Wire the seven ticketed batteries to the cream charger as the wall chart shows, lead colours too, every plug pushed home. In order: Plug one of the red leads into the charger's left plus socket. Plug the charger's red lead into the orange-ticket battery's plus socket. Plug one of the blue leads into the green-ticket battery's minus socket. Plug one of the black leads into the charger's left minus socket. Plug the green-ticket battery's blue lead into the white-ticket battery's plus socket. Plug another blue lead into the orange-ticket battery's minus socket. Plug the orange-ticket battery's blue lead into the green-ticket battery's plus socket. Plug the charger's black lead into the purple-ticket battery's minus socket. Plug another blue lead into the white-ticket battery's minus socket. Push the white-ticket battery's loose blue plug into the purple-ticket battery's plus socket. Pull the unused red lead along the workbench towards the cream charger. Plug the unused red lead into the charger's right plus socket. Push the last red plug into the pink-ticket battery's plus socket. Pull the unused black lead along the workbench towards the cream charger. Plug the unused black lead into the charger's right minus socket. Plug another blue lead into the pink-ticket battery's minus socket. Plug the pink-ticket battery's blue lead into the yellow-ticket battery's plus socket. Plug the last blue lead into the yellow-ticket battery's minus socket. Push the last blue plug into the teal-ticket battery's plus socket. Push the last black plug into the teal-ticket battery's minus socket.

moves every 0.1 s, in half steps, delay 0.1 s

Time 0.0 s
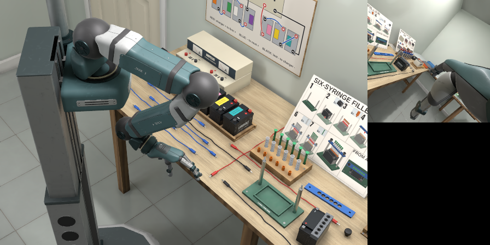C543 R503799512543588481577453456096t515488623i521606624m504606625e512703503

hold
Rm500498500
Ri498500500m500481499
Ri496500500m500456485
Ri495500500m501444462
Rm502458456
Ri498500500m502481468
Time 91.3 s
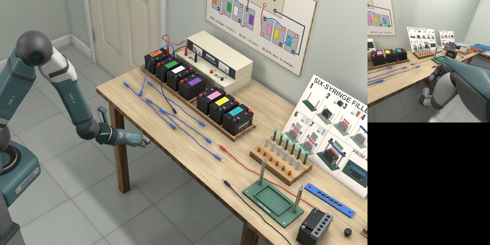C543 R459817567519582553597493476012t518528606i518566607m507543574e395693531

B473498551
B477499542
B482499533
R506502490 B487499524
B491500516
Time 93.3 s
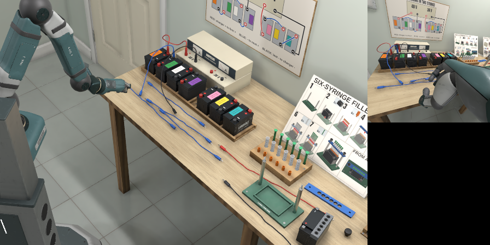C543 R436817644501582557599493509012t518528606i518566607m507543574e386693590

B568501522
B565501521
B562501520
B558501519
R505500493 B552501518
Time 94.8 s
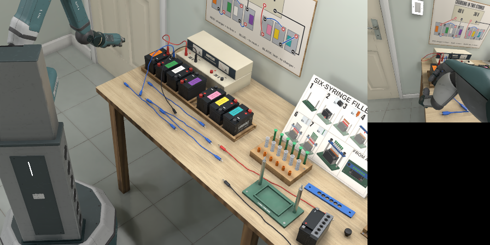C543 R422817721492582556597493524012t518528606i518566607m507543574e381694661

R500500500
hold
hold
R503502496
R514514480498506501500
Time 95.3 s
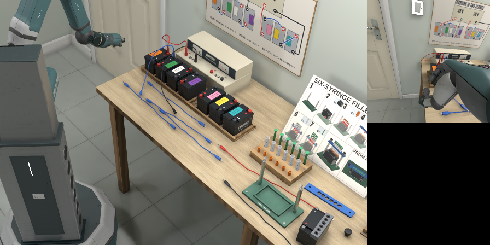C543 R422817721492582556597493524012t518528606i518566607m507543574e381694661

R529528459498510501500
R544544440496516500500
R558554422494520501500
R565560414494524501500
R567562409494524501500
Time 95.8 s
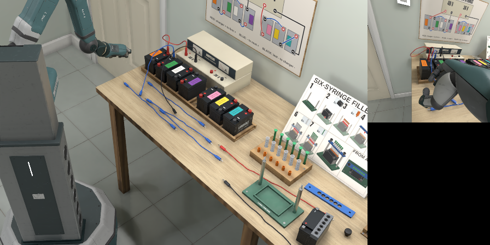C543 R432826708498584554599494513012t518528606i518566607m507543574e391699661

R567562409494524501500
R567562409495524503500
R561566416495522503500
R551570428495518503500
R533564455
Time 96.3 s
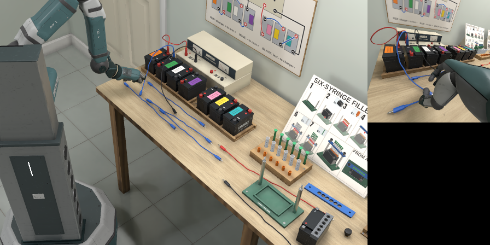C543 R449844686508587549600496491012t518528606i518566607m507543574e410713656

R514552480497504499500
R503530492
hold
hold
hold
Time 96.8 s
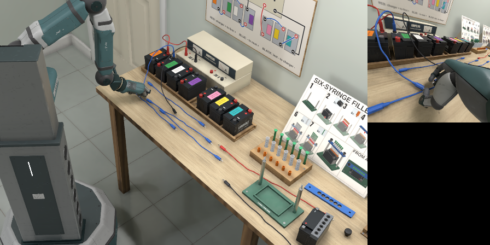C543 R454855680509588547599497486012t518528606i518566607m507543574e418723655

hold
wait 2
R497498504
R496498506
R496498504500500500500
hold
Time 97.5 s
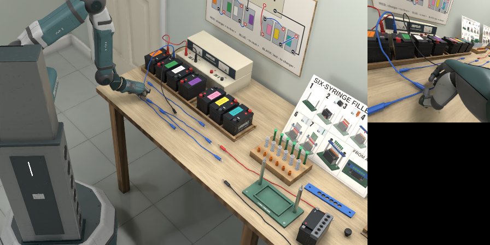C543 R453855680509588547599497487012t518528606i518566607m507543574e418723655

R500500500500500500500
hold
Rt500501500i500498500
Rt500500499i500499500
Rt500499500
Rt500500499i500499500
Rt500500501
Rt500501500
Rt500503499i500497499m500500499
Rt500501500i500500501m499500500
Rt500502499i500498499
Rt500499501i500500501m500500501
R501500502t500502499i500498499m500501500
R504508513498496501500t500500501i500500501
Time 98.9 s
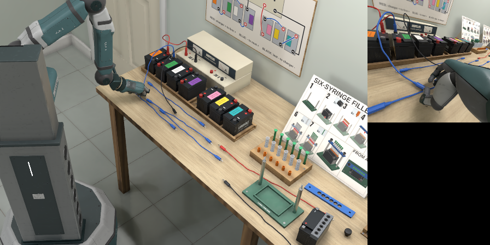C543 R453855680509588547599497487008t517530606i518563607m506543574e418723656

R511520530498492501500t500501500i500499500
R511530530498492501500t500500501m500500501
R507532519498494501500t500502500i500498500
R503522510t500505500i500495500
R500510504
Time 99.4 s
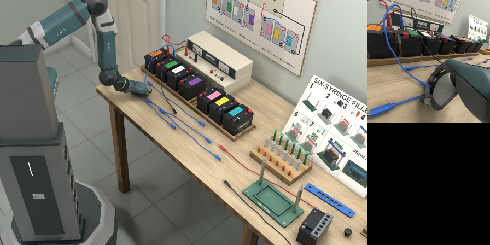C543 R455861686506589546600497492007t517531606i518562608m506544574e419728659

Ri501495500
Rt500497501
Rt500499500i500498499
Rt500503499i500496497m500500497
Rt501505499i501495497
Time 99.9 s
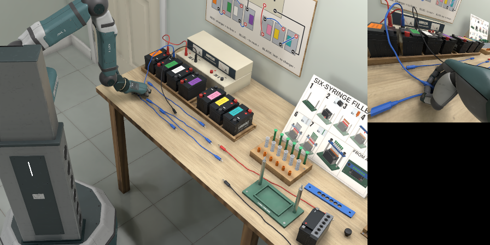C543 R455861686506588546600497492002t518533605i519557608m506544574e419729660

Rm500500497
Ri501495498m500500497
R502504499t500504499m500500497
Rm500500497
Rt500505499i501495498m500500497
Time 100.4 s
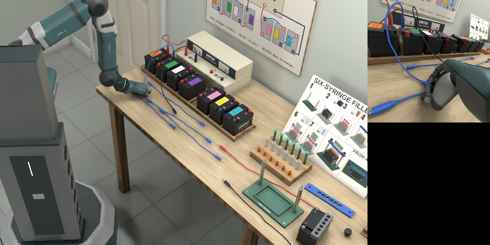C543 R455861686506589546600497492000t518535605i519557607m506544569e419729660

hold
Ri501494498m500500497
R503504501493494499500
R503504501484484499500m500500497
R501504502475476499500
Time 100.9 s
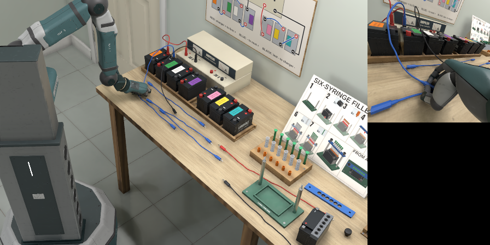C543 R455861686505590543600497496000t519535605i519556608m506544565e419728660

R501504502469468500500
R501504502462458496500t499506498m500501499
R498504501458450492500
R498502501455442486500
R498502501454434478500
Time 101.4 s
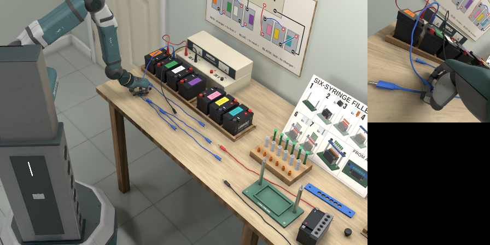C543 R455861686500599511594496534001t519535605i519556608m506545563e417724660

R497504504455432471500
R497504504457434468500
R496504502462438463500
R496506500466444459500
R495506498472454456500
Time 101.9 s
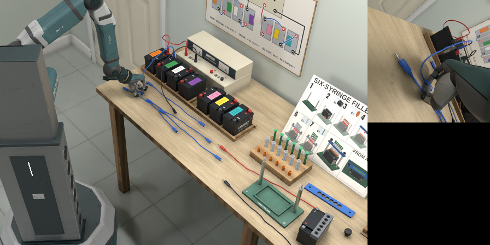C543 R456860685534592482556495583001t518535606i519556608m506545563e415724662

R495508498477462458500
R497508499481470461500
R497508499484476463500
R499508498489482468500
R499508498492486475500
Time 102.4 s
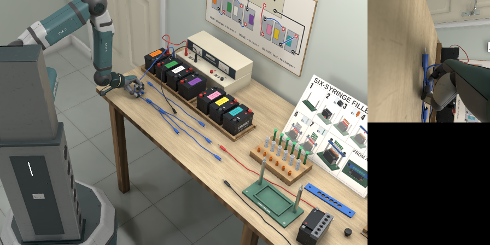C543 R457859685570569483527496596001t517535605i519557607m506545563e417732667

R499508498494492483500
hold
hold
hold
R501502497t501510496i501490495m500500501
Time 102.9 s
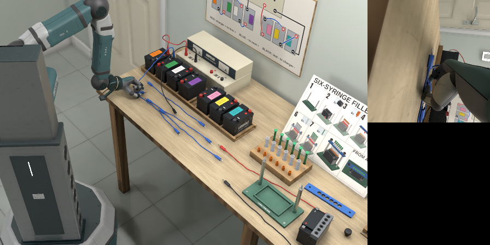C543 R457859686578561485522496597001t517535605i519557608m506545563e418737668

R501480497500500500500t502515492i503485491
R500456500502500499500t503517490i504483489
R500444500t502515492i503485491
R499448498t501511495i502489494m500501499
R500470500t501507497i502492496
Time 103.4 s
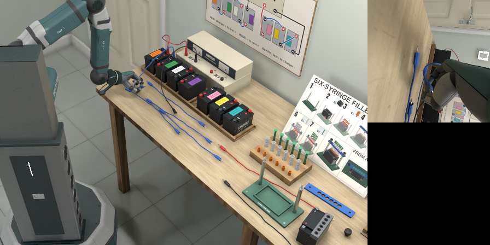C543 R457850685578561485522495597000t518536605i519556608m506545564e416729666

hold
hold
hold
hold
hold
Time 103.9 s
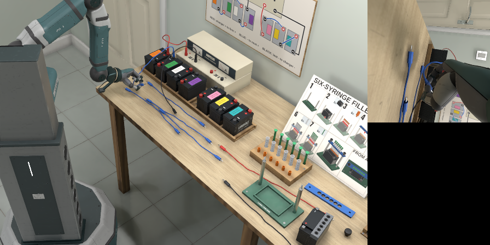C543 R457848685578561485522495597001t518535606i520556608m506546563e414725665

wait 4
R500496500
R502476499508504503500
R502454499517512507500
R507442501530520516500
R518436505542528522500
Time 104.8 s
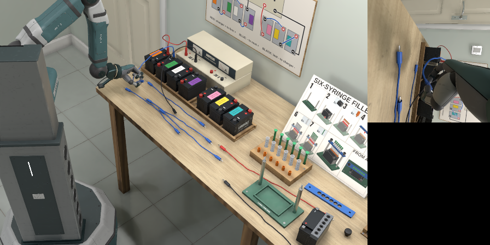C543 R457841685574566487528487595001t518535606i520556608m506546563e412720664

R531436509548532525500
R541438511550534524500
R546440513552532524500
R549440514552532524500
R551440513552532524500
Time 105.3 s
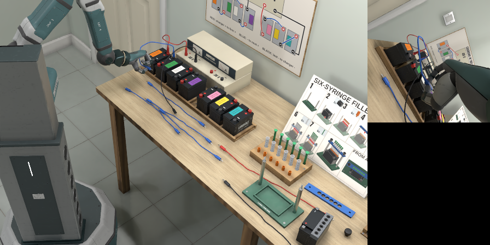C543 R467825689554584503561459568001t517535606i520556608m506546563e404706655

R548442512553532521500t502509496i500491495
R549444514553530521500t502508496i500492495
R552446515553530521500t502510495i501490494
R551450513555530522500t502512494i502489493
R553452512555530522500t502513493i502487492
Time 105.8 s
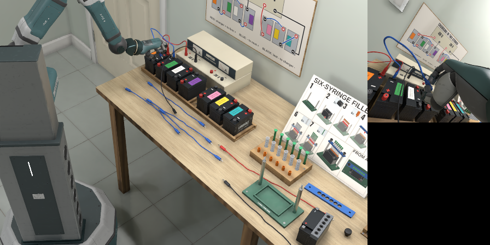C543 R480809695539586533585452523001t518535606i520556608m506546563e400700650

R553458512554528520500t503515492i502486491
R553466512556528519500t503516491i501484490
R553476512556528519500t503517490i502484489
R555488513556526519500
R557514512557526521500t503517491
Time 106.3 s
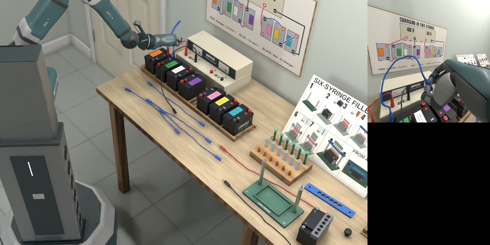C543 R494799700536567565593472477000t518536605i519556608m506546563e402701649

R559540511556524519500
R559570511553522516500
R556592510546518515500
R541592506527512509500
R523578502513506503500
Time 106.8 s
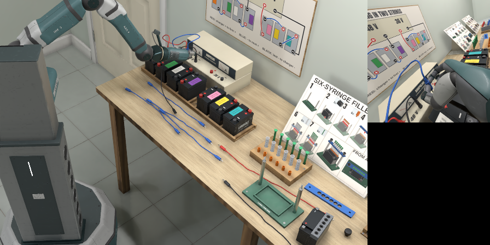C543 R510814705541539582588505453000t518536605i520556608m506546563e416719654

R513562500
R509550500t502515492i502485491
R506530499t502511495i501489494m500500499
Rt502507497i501492496
hold
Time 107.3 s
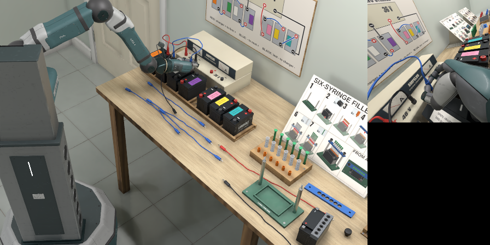C543 R513827706542536583588507452000t518536606i519556608m506546562e423734657

hold
Rm500500501
R500500500498500501500
R500502500492498497500
R500506500486494494500
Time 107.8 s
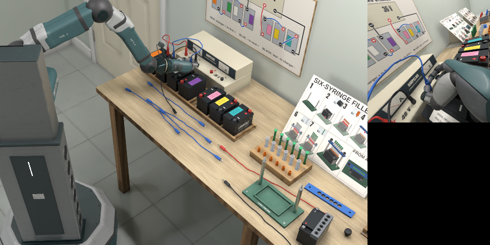C543 R513827706542537583588506452001t519535606i520556608m506546562e423734657

R499508498485494492500
R499508498485494492500
R500506500490496494500
R500506500
R498506501
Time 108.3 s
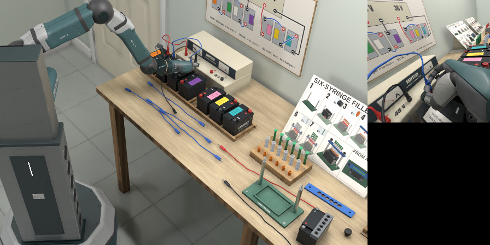C543 R513830705541544580590495456001t519535606i520556608m506546563e423735657

R498506501
R500506500
R500508500
hold
hold
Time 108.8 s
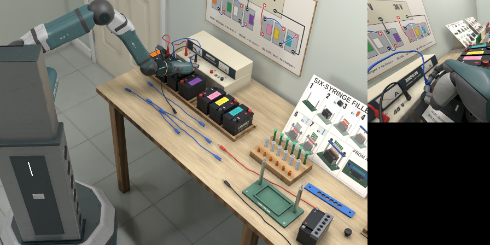C543 R513831706541544580590495456001t519535606i520556608m506546563e424736657

Rt501510495i501490494
Rt501512494i501489493
Rt502514493i502486491
R500504500496498497500t502516492i502485490
R499510498494498496500t502517490i503483488
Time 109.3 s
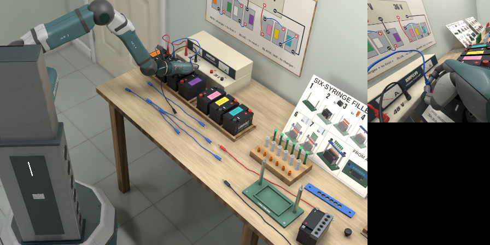C543 R513831706541544580590494456001t518535606i519556608m506546563e424737657

R497514499493498495500
R497516499494498492500
R497516499496498491500
R496522497496498493500
R496526497496498496500
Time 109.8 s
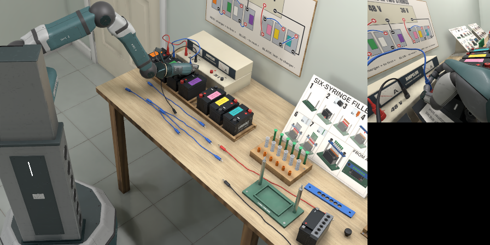C543 R513833706543544579590485459000t520536605i519556608m506546563e425739658

R496530497496500497500
hold
R495524498
hold
hold
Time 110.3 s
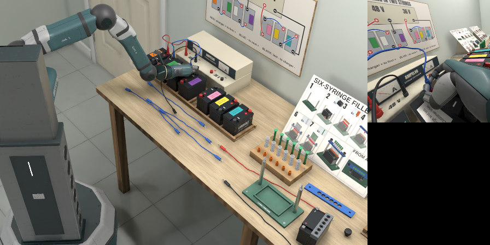C543 R513835706544544578590482460000t522536605i519556608m506546563e426742658

R497508499t499508496i501491495
R499498498498500501500t499500500i500499500
R499498498t500498500i500502500
Rt501496502i500504500
R500500500t499494499i499509499m500499503
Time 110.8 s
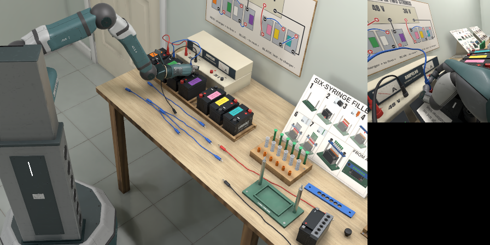C543 R513834705543545578590482460003t521534606i519558608m506546563e425741658

R498498496t497492500i499509499m500498507
R488486479502502499500t496496500i499505500m500498507
R474474457500506500500t497499501m500499507
R462464432496508500500m500500505
R458462414487508500500
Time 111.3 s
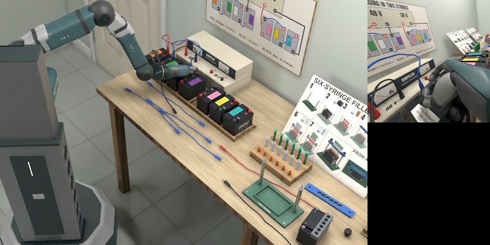C543 R509831698546546576589482458012t518528606i518566608m506543571e425737656

R466480405467504501500m500500502
R478504402446498504500
R485516402437494509500
R490520402434490510500
R492522402435486512500
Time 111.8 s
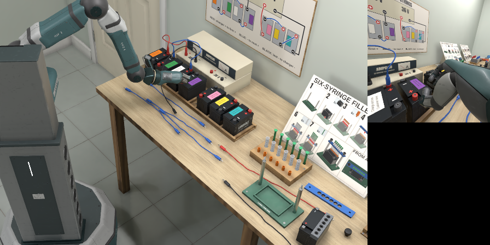C543 R502831671544574551590469468012t518528607i518566608m506543574e421722644

R492524402436484516500
R492524402437480518500
R492524399440478518500
R492528397442476522500
R492530397444472523500
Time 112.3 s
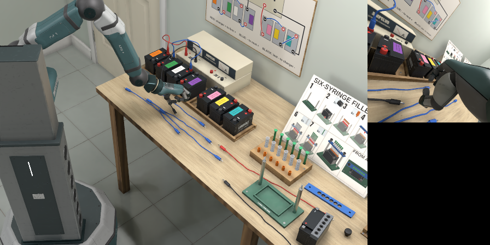C543 R500838642526596505596473504012t518528607i518566608m506543574e420716632

R492538403449470523500
R491548415458472523500
R496550446474482515500
R498546479489492505500
R499528494496496502500
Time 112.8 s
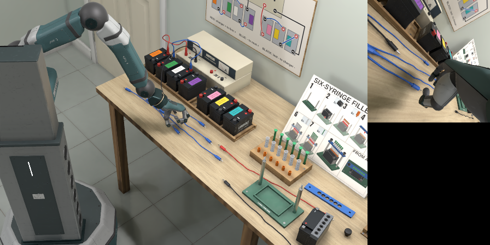C543 R498850621512596474595497532012t518528607i518566608m506543574e423721624

hold
hold
R500500500
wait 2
Rt500501499i500498499
Rt500503499i500496499m500500499
Rt500501500i500499500m500500501
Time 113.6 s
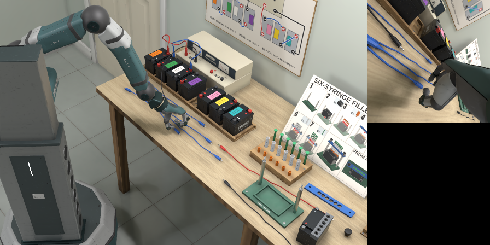C543 R498853621512596473594497533011t518529606i518565607m506543574e425724623

Rt500503499i500498499m500500499
Rt500499500i500499500m500500501
Rt500502499i500497499m500500499
Rt500499501i500501501m500500501
Rt500501500i500499500m500501500
R499510503t500499501i500501501m500501501
R499528507500498500500t500500501
R499540507
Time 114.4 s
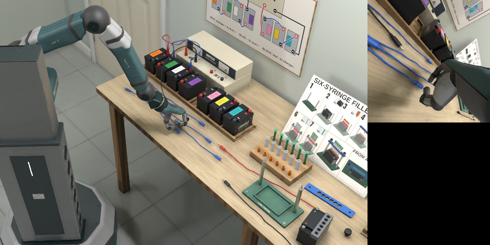C543 R497854621512596473594497533008t518531606i518563607m506544574e425724623

R500538504500498500500
R499526503t500505500i500495500
hold
R498506501
Ri500495500
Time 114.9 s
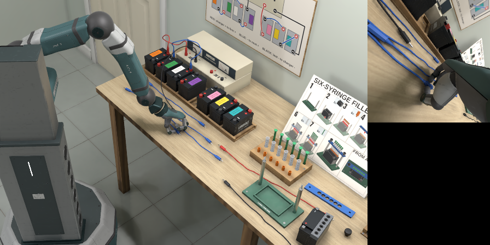C543 R498861622512595473594497534004t517534606i518561608m506544574e428730624

Rt500497500i500499500
Rt501500499i501497499m500500499
Rt501503498i501495498m500500497
Rt501505498i501494498
Rm500500497
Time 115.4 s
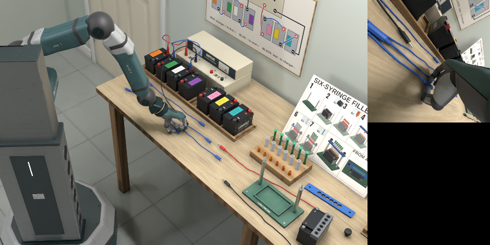C543 R498861622513595473594497534002t518534606i519558607m506544573e428730624

Rm500500497
Rm500500497
Rm500500497
Rt500504498m500500497
hold
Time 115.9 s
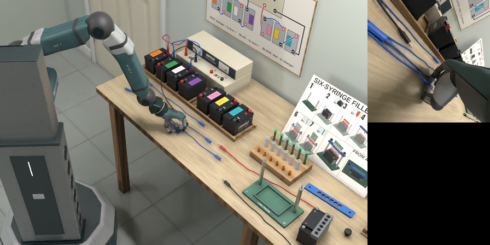C543 R498861622513595473594497534001t518535605i518558607m506544568e428730624

R496506500495494498500m500500497
R496504500487484495500
R496504500479476493500i501494498m500500497
R498504501471470487500
R496504502469468482500
